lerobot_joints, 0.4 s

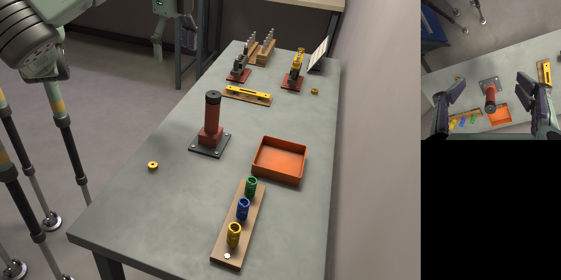R joints 59 118 -58 113 -50 105 -86, 567 56 1079, 0 0 -100, 44 90 0, 96. Torso joints 606. Base. Camera 799 -657 1394, -13 77 -63, 98 21 5
{"j1.pos": 59.0, "j2.pos": 118.3, "j3.pos": -57.6, "j4.pos": 112.6, "j5.pos": -50.1, "j6.pos": 104.8, "j7.pos": -86.3, "grip.pos": 80, "t1.pos": 605.8, "forward.pos": 0.0, "left.pos": 0.0, "turn_left.pos": 0.0}

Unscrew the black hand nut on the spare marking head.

{"j1.pos": 59.4, "j2.pos": 118.5, "j3.pos": -61.2, "j4.pos": 109.7, "j5.pos": -52.6, "j6.pos": 103.7, "j7.pos": -43.6, "grip.pos": 48, "t1.pos": 605.7, "forward.pos": 0.0, "left.pos": 0.0, "turn_left.pos": 0.0}
